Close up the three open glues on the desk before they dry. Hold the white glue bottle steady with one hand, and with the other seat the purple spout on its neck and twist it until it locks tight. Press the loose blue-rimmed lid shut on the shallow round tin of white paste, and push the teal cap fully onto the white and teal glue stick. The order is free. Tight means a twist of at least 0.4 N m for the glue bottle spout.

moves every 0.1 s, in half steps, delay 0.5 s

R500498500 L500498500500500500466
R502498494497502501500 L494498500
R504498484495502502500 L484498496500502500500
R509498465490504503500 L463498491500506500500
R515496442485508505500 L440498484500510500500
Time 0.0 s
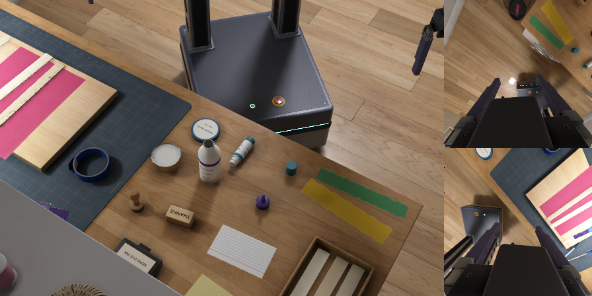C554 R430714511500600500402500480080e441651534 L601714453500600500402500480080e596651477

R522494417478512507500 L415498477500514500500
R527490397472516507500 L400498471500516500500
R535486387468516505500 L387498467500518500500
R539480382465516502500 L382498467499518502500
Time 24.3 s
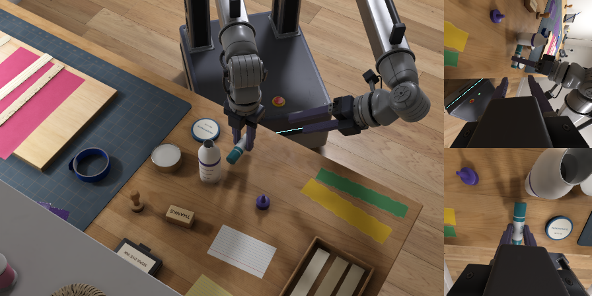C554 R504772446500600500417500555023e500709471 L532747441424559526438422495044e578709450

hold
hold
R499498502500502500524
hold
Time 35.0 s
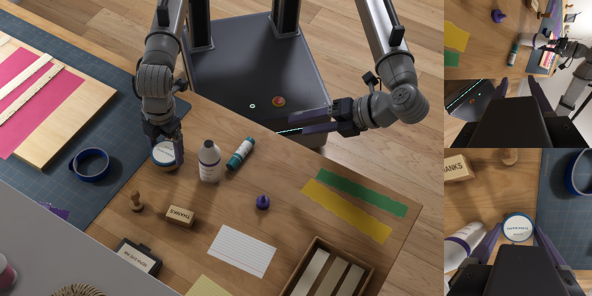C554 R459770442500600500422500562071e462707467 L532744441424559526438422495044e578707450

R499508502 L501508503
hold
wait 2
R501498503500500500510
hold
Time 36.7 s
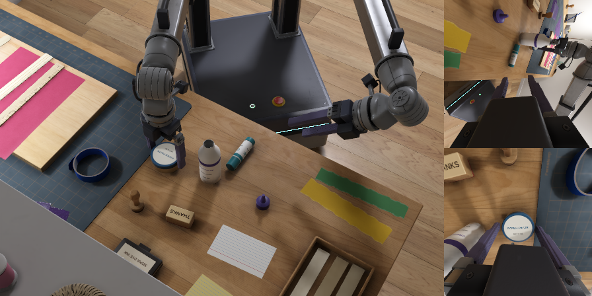C554 R459772442500600500422500562080e462709467 L532746441424559526438422495044e578709450

R501452503e500458500 L501454503e501458503
R501454503e500456500 L501454503e499456502
R500466500e500470500 L499466502e499470502
hold
hold
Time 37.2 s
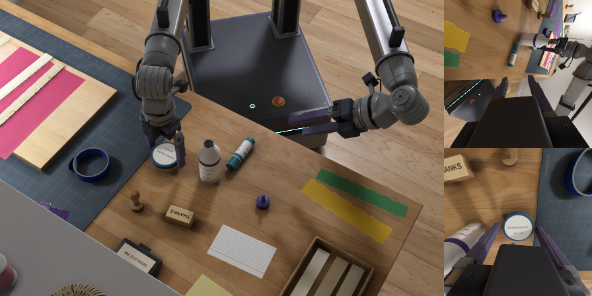C554 R459767442500600500422500562080e462706467 L532742441424559526438422495044e578706450

R501498503
hold
hold
R500496487494498498472
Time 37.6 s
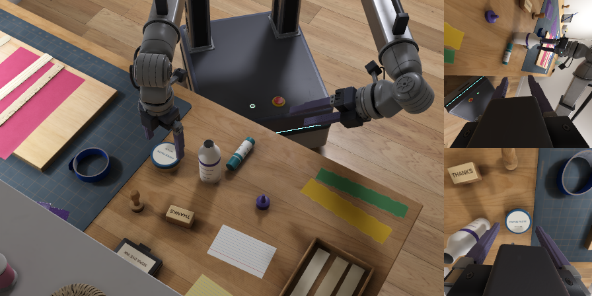C554 R459762442500600500422500562080e462699467 L532736441424559526438422495044e578699450

R501496468488494493500
R504492437478488490500
R509488412468480488500
R518482394461468490500
R525476392459456495500
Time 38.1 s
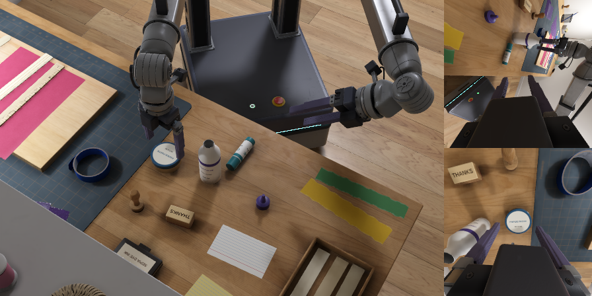C554 R459762442500600500422500562080e462699467 L532736441424559526438422495044e578699450

R535476406463448501500
R542478426469442508500
R552484445475436516500
R562490459481428523500
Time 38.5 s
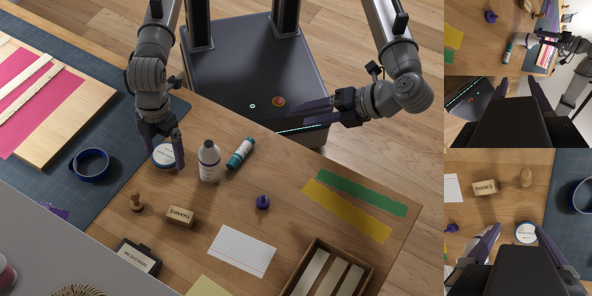C554 R461761427508598483416516551068e459699462 L532736441424559526438422495044e578699450

R572496473486420527500
R578500484489410530500
R584506497494404534500
R583510505498402535500
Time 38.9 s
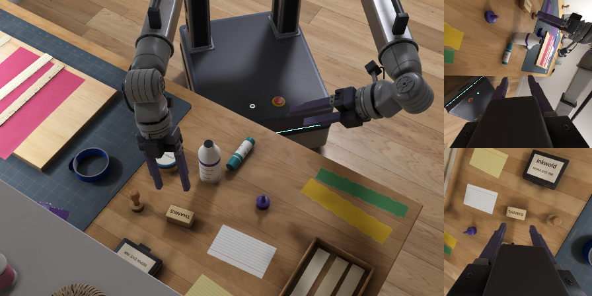C554 R468757409516592465403522511052e462699455 L532736441424559526438422495044e578699450

R582512513502400535500
R580512521506400534500
R575510528509400533500
R570508530512402530500
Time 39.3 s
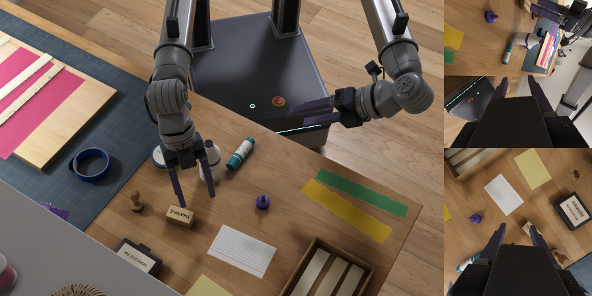C554 R483757403519593467412501453052e474699448 L532737441424559526438422495044e578699450

R560504529514410525500
R550502525516424521500
R535498520512446515500
R520496514507466509500
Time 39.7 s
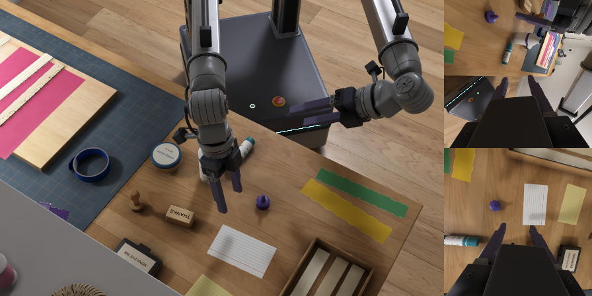C554 R500761406513597482466487407052e492699442 L532737441424559526438422495044e578699450

R508496507505484504500
hold
hold
hold
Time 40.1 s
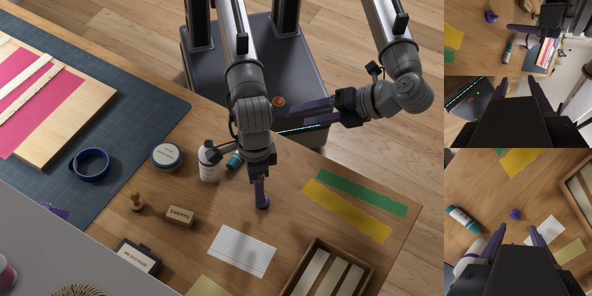C554 R512762411502600498529497404052e507699438 L532737441424559526438422495044e578699450

hold
hold
hold
R499496504
